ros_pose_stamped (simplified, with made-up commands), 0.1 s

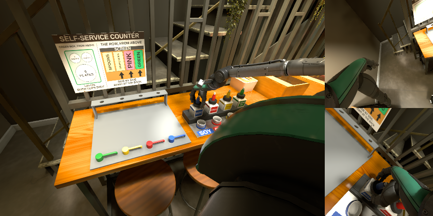R 363 -621 111, -1 -1 -100, 96 -30 -1, 47, tips 15 15 125, 24 78 126, 6 77 125, -10 41 64, -22 40 57. L 326 375 537, 0 0 -100, -100 0 0, 96, tips 15 12 123, 21 -106 124, 4 -106 125, -13 -107 122, -28 -104 102. Base. Head -45 36. Camera 68 -62 522, 57 -57 -59, -71 -71 1
right_pose: {position: {x: 0.3628, y: -0.6207, z: 0.1114}, orientation: {x: -0.805, y: -0.593, z: 0.007, w: 0.001}}
right_gripper: {position: 0.0472}
right_thumb: {thumb_x: 0.0153, thumb_y: 0.0155, thumb_z: 0.1246}
right_index: {index_x: 0.0242, index_y: 0.0779, index_z: 0.1256}
right_middle: {middle_x: 0.0064, middle_y: 0.0774, middle_z: 0.1254}
right_ring: {ring_x: -0.0097, ring_y: 0.0415, ring_z: 0.0636}
right_little: {little_x: -0.0216, little_y: 0.0396, little_z: 0.0570}
left_pose: {position: {x: 0.3262, y: 0.3753, z: 0.5369}, orientation: {x: 0.707, y: -0.708, z: -0.001, w: 0.001}}
left_gripper: {position: 0.0960}
left_thumb: {thumb_x: 0.0150, thumb_y: 0.0120, thumb_z: 0.1231}
left_index: {index_x: 0.0211, index_y: -0.1057, index_z: 0.1242}
left_middle: {middle_x: 0.0040, middle_y: -0.1062, middle_z: 0.1253}
left_ring: {ring_x: -0.0126, ring_y: -0.1069, ring_z: 0.1215}
left_little: {little_x: -0.0282, little_y: -0.1044, little_z: 0.1022}
base: {forward: 0.0000, left: 0.0000, turn_left: 0.000}
head: {pan: -0.785, tilt: 0.627}

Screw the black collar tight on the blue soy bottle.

right_pose: {position: {x: 0.3628, y: -0.6208, z: 0.1121}, orientation: {x: -0.718, y: -0.696, z: 0.007, w: 0.000}}
right_gripper: {position: 0.0471}
right_thumb: {thumb_x: 0.0153, thumb_y: 0.0156, thumb_z: 0.1246}
right_middle: {middle_x: 0.0064, middle_y: 0.0775, middle_z: 0.1253}
right_ring: {ring_x: -0.0097, ring_y: 0.0412, ring_z: 0.0649}
right_little: {little_x: -0.0216, little_y: 0.0396, little_z: 0.0590}
left_pose: {position: {x: 0.3255, y: 0.3752, z: 0.5371}, orientation: {x: 0.707, y: -0.708, z: -0.001, w: 0.001}}
base: {forward: -0.0001, left: 0.0001, turn_left: 0.000}
